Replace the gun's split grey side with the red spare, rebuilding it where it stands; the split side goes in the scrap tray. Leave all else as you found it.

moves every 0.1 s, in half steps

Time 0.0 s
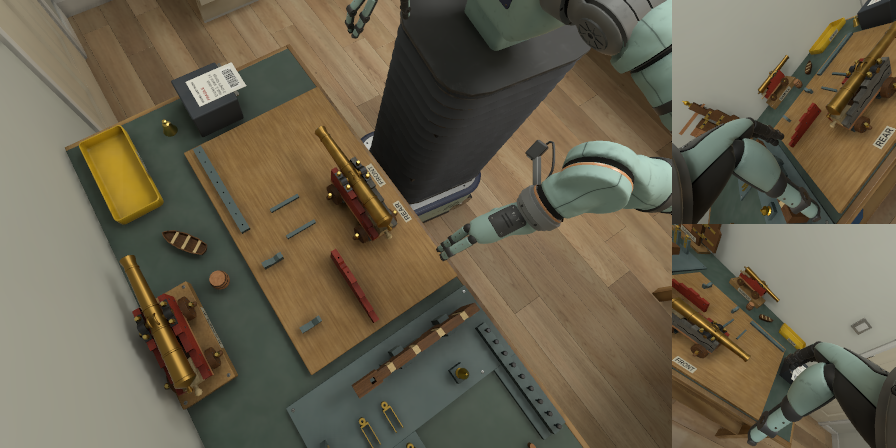C572 R526624378500600500409500459081t513490603i518589604m503590605e498561441 L562648289500600500591500542081t513510603i518411604m503411605e656618305

R502498503 L501496502
B501500505
B504500517
B507501533
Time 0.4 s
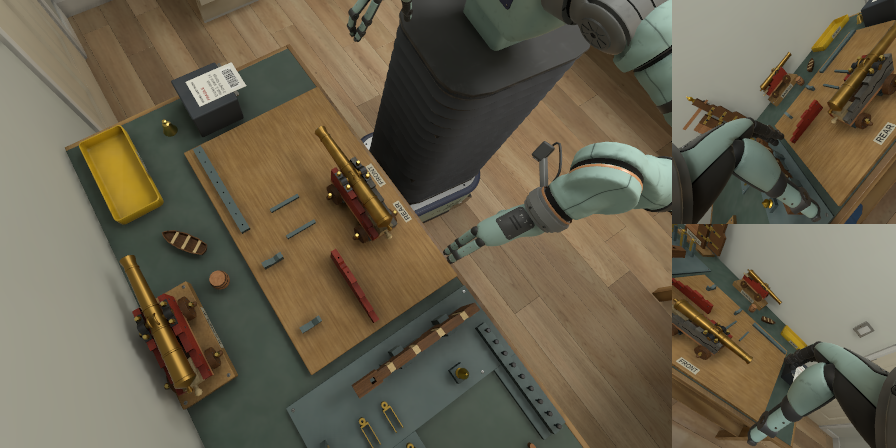C572 R527624375500600500410500456081t513490603i518589604m503590605e497561438 L566647287500600500589500545081t513510603i518411604m503411605e657618306

B510502548
B512502559
R500496500 L501498502 B514502565
B515502567
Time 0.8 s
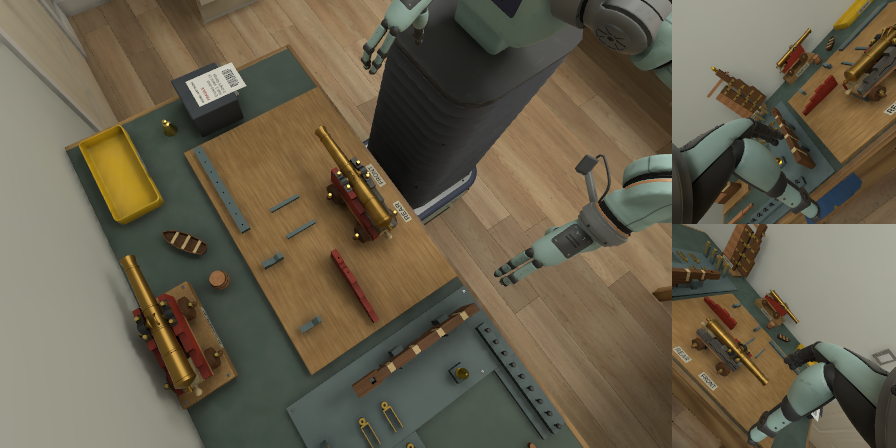C572 R532624359500600501420500440081t513490603i518589604m503590605e492561418 L587648280499600500580500560081t513510603i518411604m503411605e672618315

B514502565
B512502558
B510502547
B507501532
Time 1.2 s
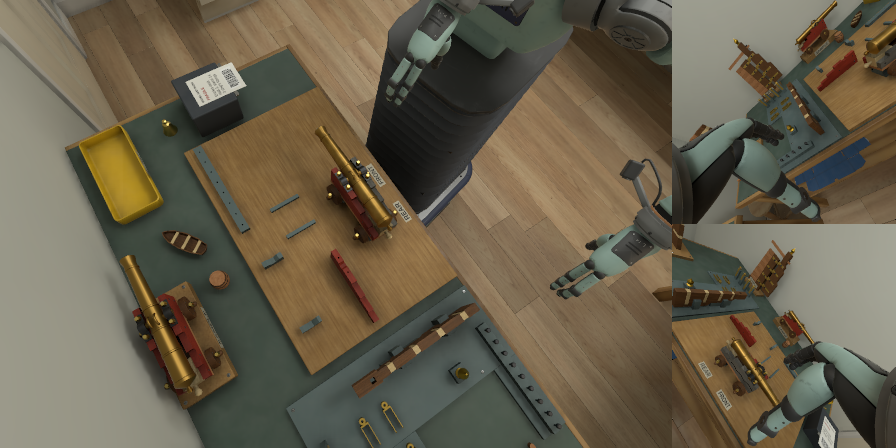C572 R539624346500600501431500428081t513490603i518589604m503590605e490561396 L606648277499600500569500572081t513510603i518411604m503411605e686618327

B503500516
hold
hold
hold
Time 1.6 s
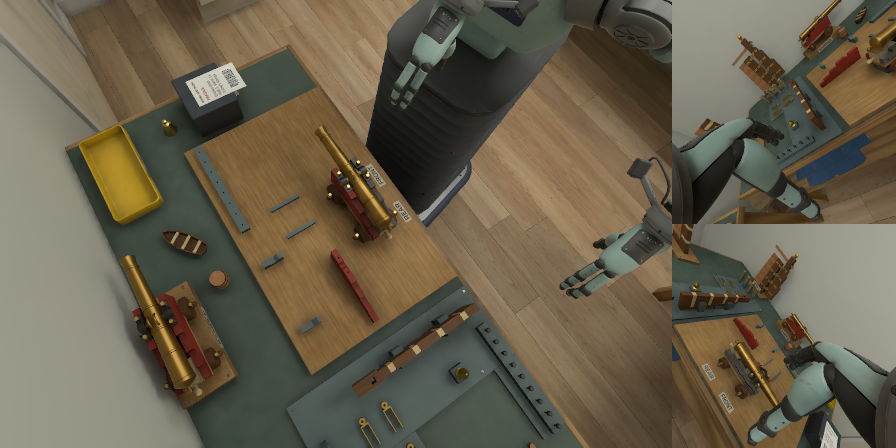C572 R540624346500600500432500427081t513490603i518589604m503590605e490561393 L608647278499600500568500574081t513510603i518411604m503411605e688618329

hold
hold
hold
hold
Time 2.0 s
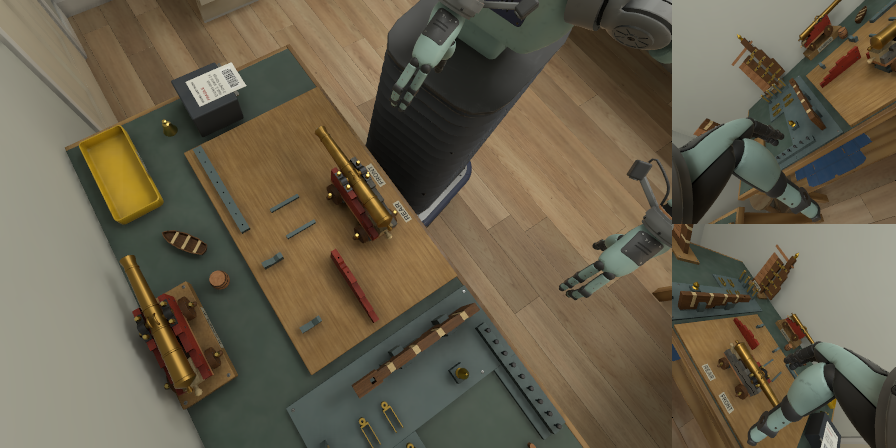C572 R540624345500600501432500427081t513490603i518589604m503590605e490561393 L608648277500600500568500574081t513510603i518411604m503411605e688618329

hold
R494500503
R462514495498508500500
R402540488498522500500e455518531
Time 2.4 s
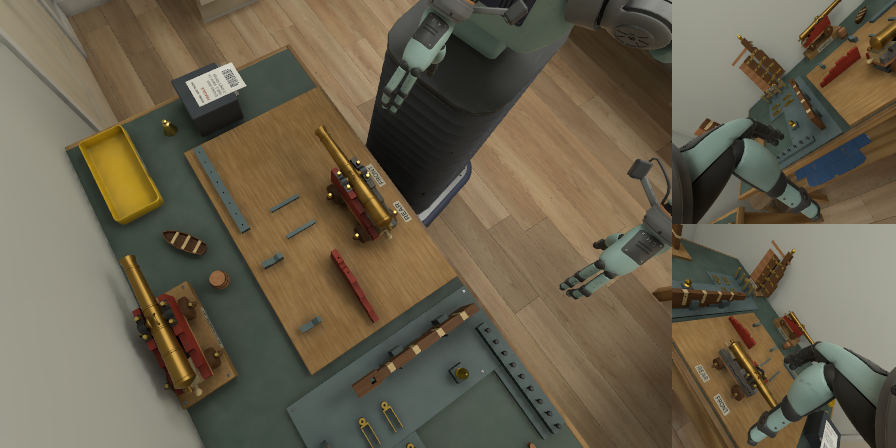C572 R534627344500600500429500430081t513490603i518589604m503590605e488562394 L609648278499600500568500574081t513510603i518411604m503411605e688618329

R344568494498532500500e433524555
R333576511500532500500e431530564
R378558523500524500500e454524547
R444528517500512502500e480508522
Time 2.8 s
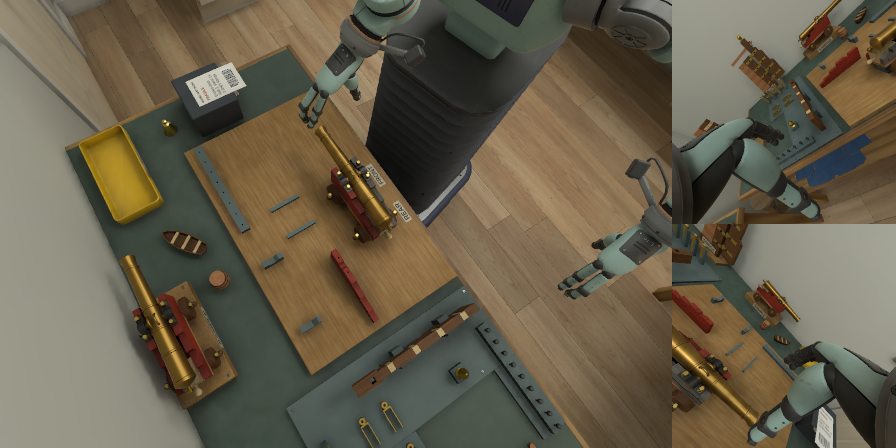C572 R505641346501600500416501446081t513490603i518589604m503590605e475567406 L608647278500600500568500574081t513510603i518411604m503411605e688618329

R489504508500504502500
hold
hold
hold
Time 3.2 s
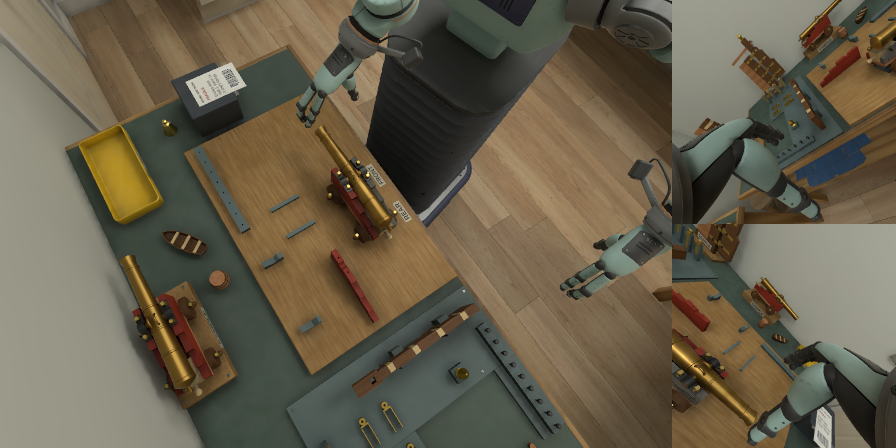C572 R505641346500600500416500446081t513490603i518589604m503590605e475567406 L609648277499600500568500574081t513510603i518411604m503411605e688618329

R496498503
R497498505
R499496504
R499494504
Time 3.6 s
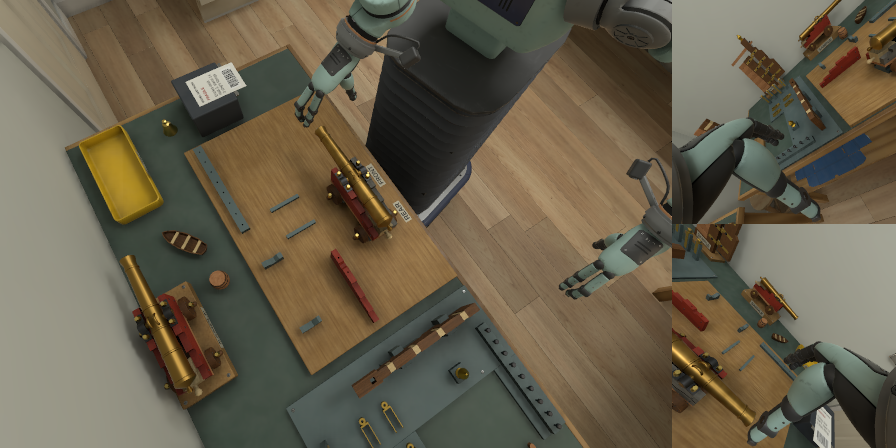C572 R504641346500600500416500446081t513490603i518589604m503590605e475567407 L608647278500600500568500574081t513510603i518411604m503411605e688618329

hold
hold
hold
L496496503
R501498504 L491500504502500502500
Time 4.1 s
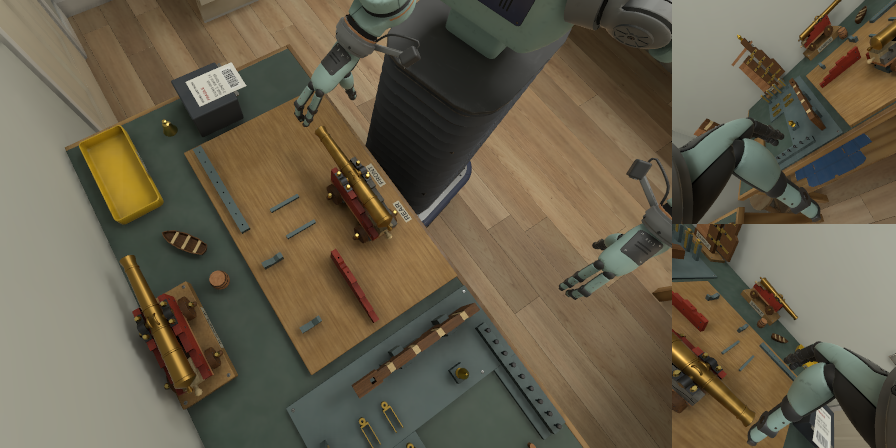C572 R504641346500600500416500446081t513490603i518589604m503590605e475567407 L608647278500600500568500574081t513510603i518411604m503411605e688618329

L481504506505500505500e488518488
L469508508505500507500e480526481
L453510511508500511500e473530475
L437510514510502512500e465530466
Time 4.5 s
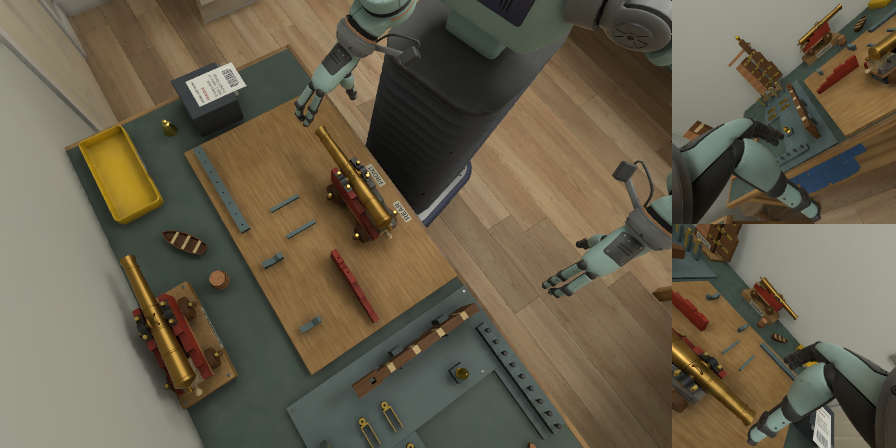C572 R504641346500600500416500446081t513490603i518589604m503590605e474567407 L601650279494600505568500574081t513510603i518411604m503411605e684622325

L424510518512504512500e453534458
L413508524514506512500e444536451
L402504530515506514500e431534448
L391500537514508512500e424528443
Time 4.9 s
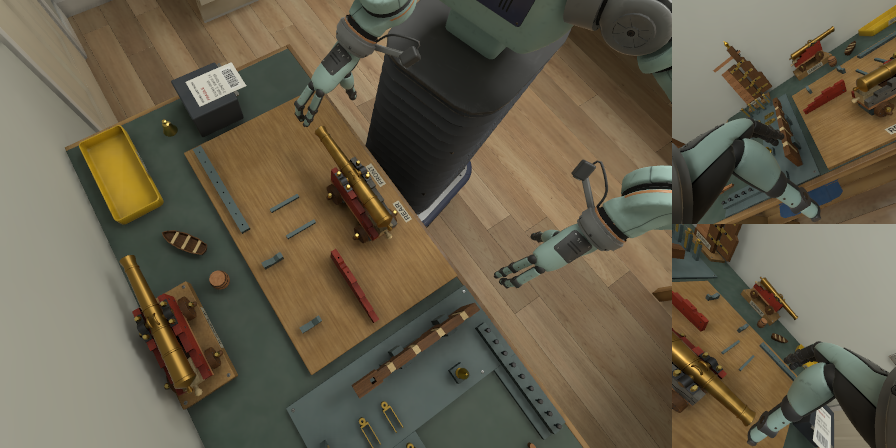C572 R504641346500600500416500446081t513490603i518589604m503590605e475567407 L582652284486598516570499571081t513510603i518411604m503411605e672629315

L384492544512512508500e413518439
L383488550509514506500e405508440
L387482558507514505500e402498443
L392478563504514499500e398482444
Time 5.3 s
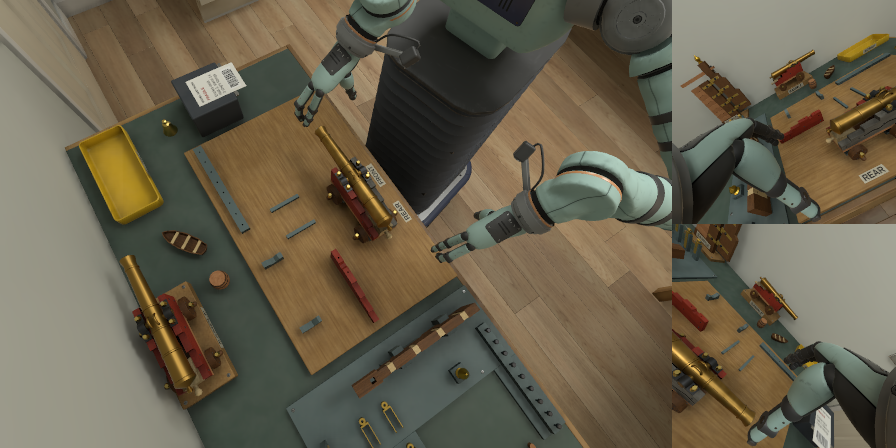C572 R504641346500600500416500446081t513490603i518589604m503590605e475567407 L556651294484596524577496564081t513510603i518411604m503411605e652631301

L402476563499514496500e397468448
L412474561493514495500e400456456
L425474557489512494500e406448465
L436474551486510492500e413438471
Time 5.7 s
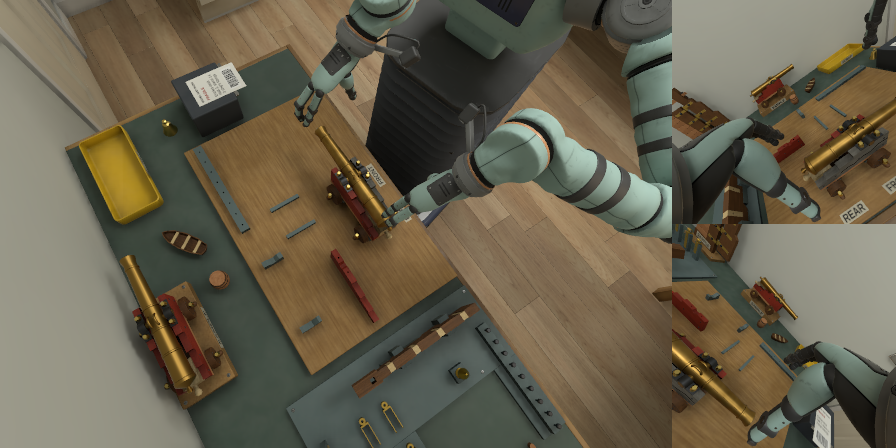C572 R504641346500600500416500446081t513490603i518589604m503590605e475567407 L537646307491597521583495556081t513510603i518411604m503411605e630621291

L449476542484506493500e423436480
L459480532484504493500e433438488
L470480522483502495500e444442494
L477482517485500495500e457448496
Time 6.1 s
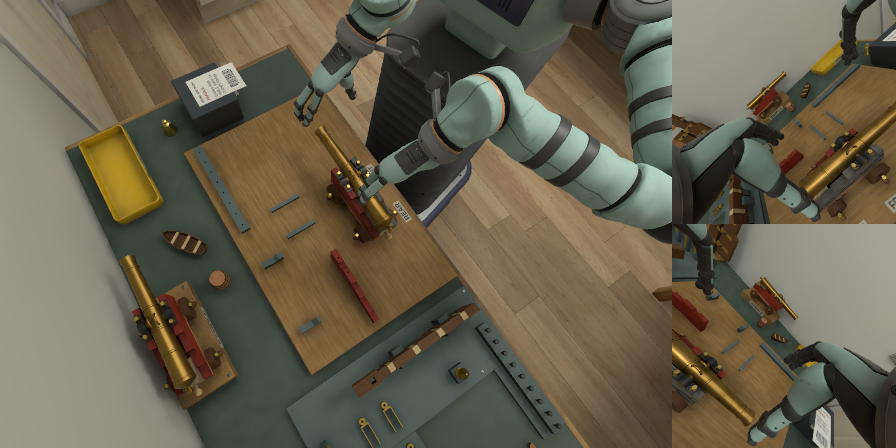C572 R504641346500600500416500446081t513490603i518589604m503590605e475567407 L528642313498600509584497554081t513510603i518411604m503411605e615607288

L484484513487500496500e464456501
L489486508489500498500e474466503
L494490503492500499500e484478503
L498494502496500499500e490490502
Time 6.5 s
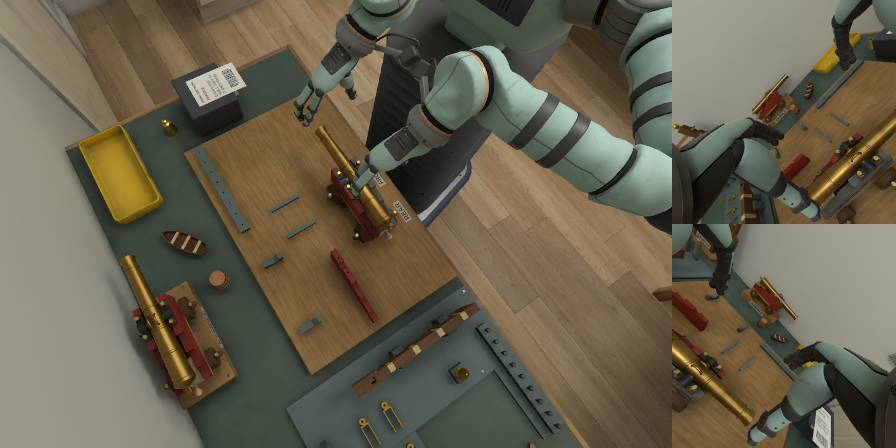C572 R504641346500600500416500446081t513490603i518589604m503590605e475567407 L525640314500600501584500554081t513510603i518411604m503411605e610599288

hold
L500498502
hold
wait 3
L503494504
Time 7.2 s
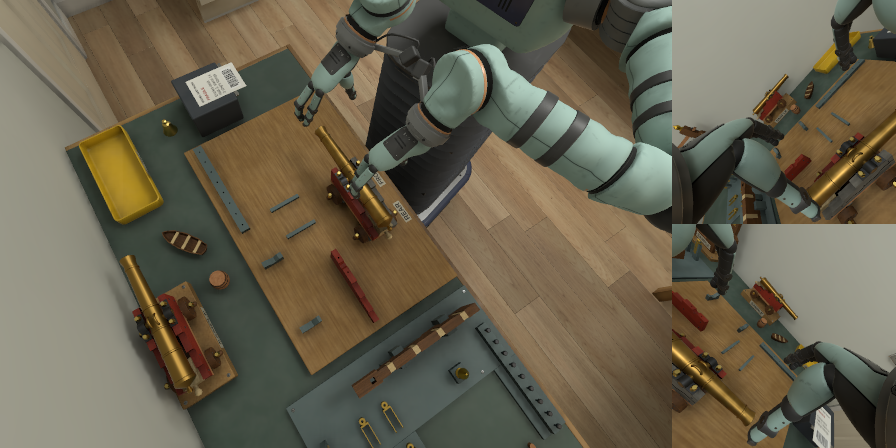C572 R504641346500600500416500446081t513490603i518589604m503590605e475567407 L525640314500600500584500554081t513510603i518411604m503411605e609598288

hold
L501496504
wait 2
R500498502
R500508502e501504496 L500508502e498508498
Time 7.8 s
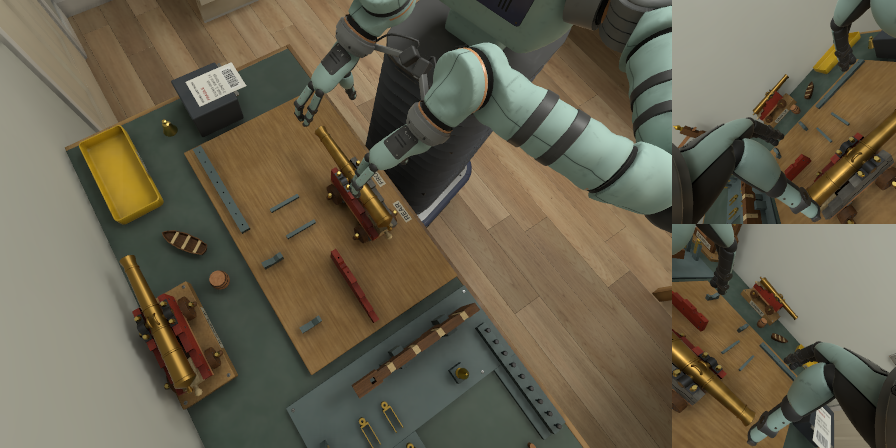C572 R504641346500600500416500446081t513490603i518589604m503590605e475567407 L525640314500600500584500554081t513510603i518411604m503411605e609598288

R500526500e504510491 L500526502e495520493
R500542500e502524487 L500542500e492536489
R500550500502500498500e499534486 L500548498e492544487
R500548500e497534484 L498548500500500500500e492544487
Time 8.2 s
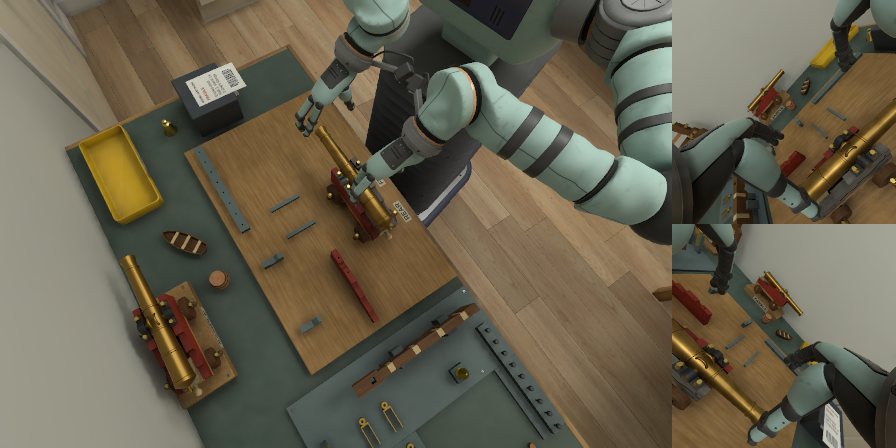C572 R504650346501600501416501446081t513490603i518589604m503590605e475572404 L525649314500600500584500554081t513510603i518411604m503411605e608605286

R500538502e497530486 L501538504e490538490
R503528504e498524490 L503528506e492530489
R503520506498500502500e499522494 L503520506e492524489
R503506506e502510500 L503506504e494512491
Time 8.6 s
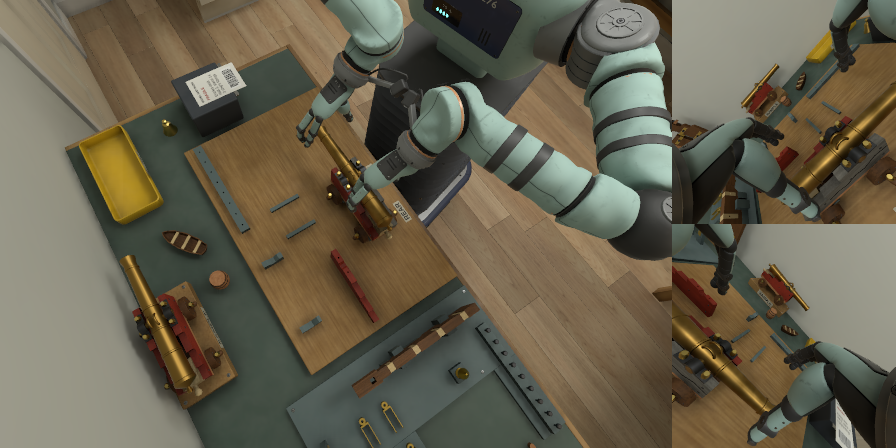C572 R504658346500600500416501446081t513490603i518589604m503590605e475577402 L525657314500600500584500554081t513510603i518411604m503411605e606612284

hold
L501492504
R503496504
hold
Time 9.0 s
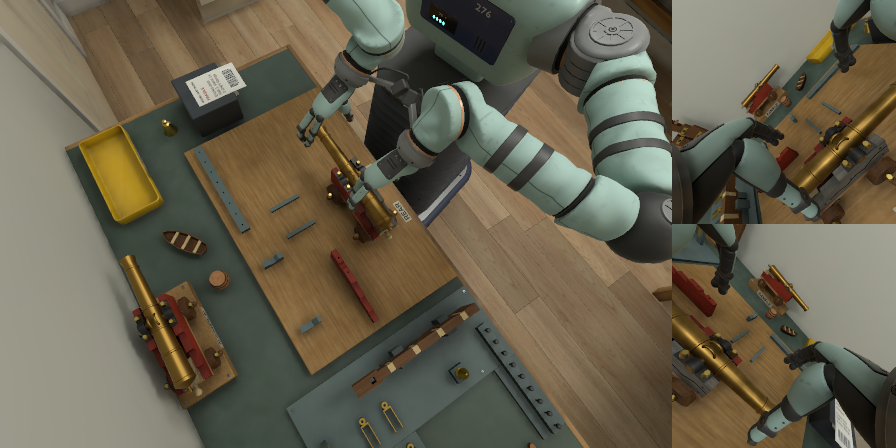C572 R504657346500600500416500446081t513490603i518589604m503590605e475577402 L525656315500600500584500554081t513510603i518411604m503411605e606611284

Rt500501501i500499501m500498500 L500502502t500499501i500501501m500502500
R500510500t500507501i500493501m500493500 L500512502t500493501i500507501m500507500
R502524502t500511501i500488501m500488500 L501524504498500500500t500489501i500512501m500512500
R503538504t500515501i500490500m500488500 L501538504t500486501i500510500m500512500
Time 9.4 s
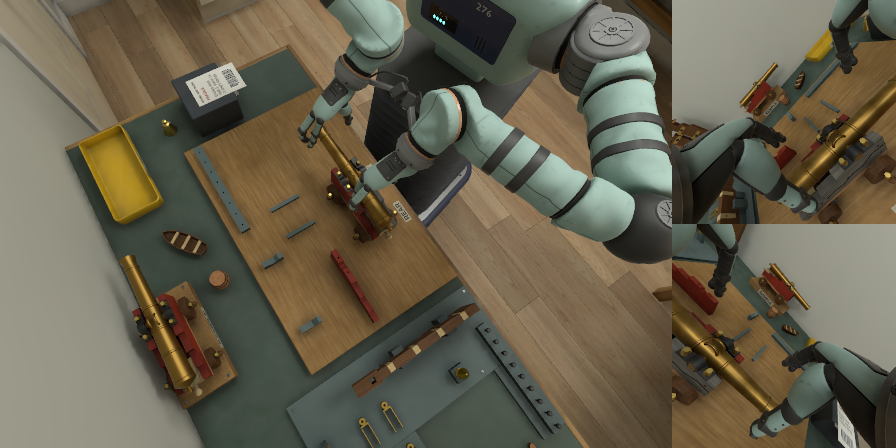C572 R505660346500600500416500446074t513496604i518581607m503583605e475578401 L525660315500600500584500554073t513504604i518419607m504417605e606613283

R503548504t500505500i500501499m500495500 L501550504t500495500i500499499m500505500
R503544504t500505500i500500499m500495500 L501546504t500495500i500500499m500505500
R502532502t500505500i500497500m500495500 L500532502t500495500i500502500m500505500
R502516502i500497500 L500516502i500503500
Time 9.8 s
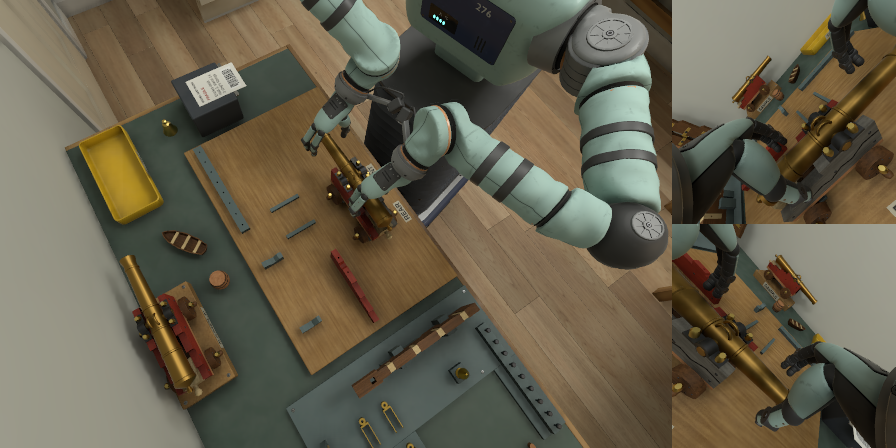C572 R505670346500600500416500446058t513505605i518577606m503575605e475584396 L525669315500600500584500554059t513495605i518423606m504426605e605620283

Rt500505500i500496500m500495500 Lt500495500i500504500m500505500
Rt500504500m500495500 Lt500496500m500505500
Ri500497500m500495500 Lt500496500i500503500m500505500
R498498502t500504500i500496500m500495500 Lt500496500i500503500m500505500
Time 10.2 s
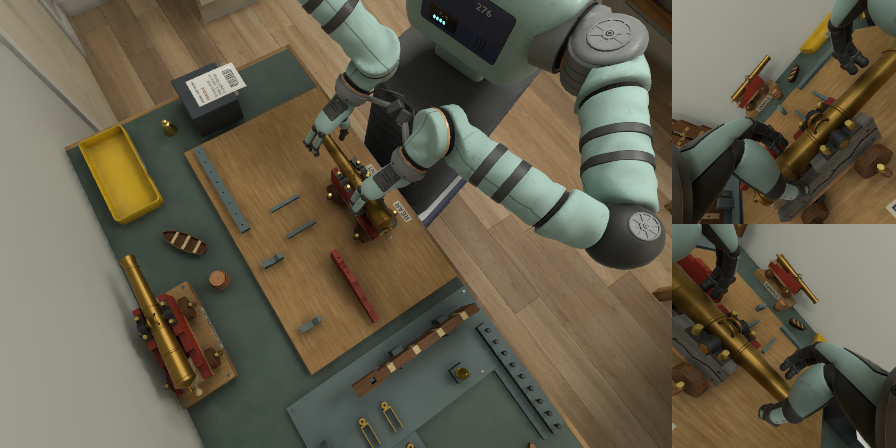C572 R505670347500600500416500446048t513510605i518573606m504569605e475584396 L525670315500600500584500554049t513490605i518427606m504432605e605620283

Rt500504500m500495500 Lt500496500i500504500m500505500
R500498502i500497500m500495500 Lt500496500m500505500
Rt500503500i500496500m500495500 Lt500497500i500504500m500505500
Rt500504500i500496500m500495500 Lt500496500i500504500m500505500
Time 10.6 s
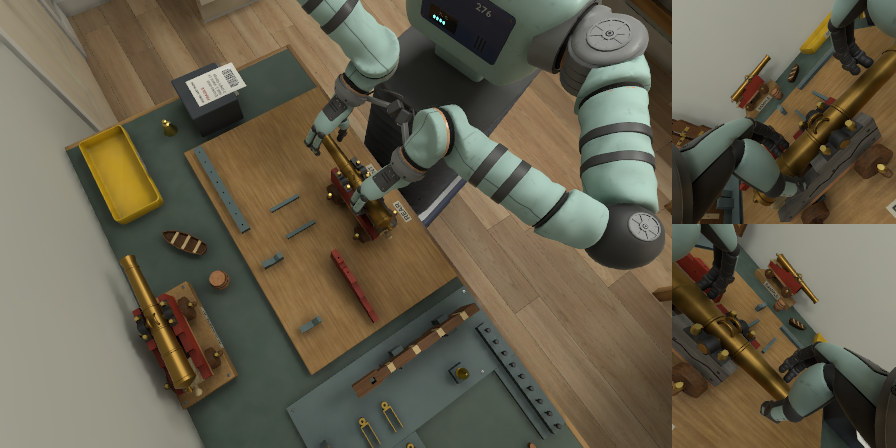C572 R505671346500600500416500446040t513514605i518569606m504563605e475585396 L525670315500600500584500554039t513486605i518431606m504438605e605620283

Rt500504500i500496500m500495500 Lt500496500i500504500m500505500
Rt500504500i500495500m500495500 Lt500496500i500505500m500505500
Rt500504500i500495500m500495500 Lt500496500i500505500m500501500
Rt500504500i500494500m500495500 Lt500501500i500506500m500499500
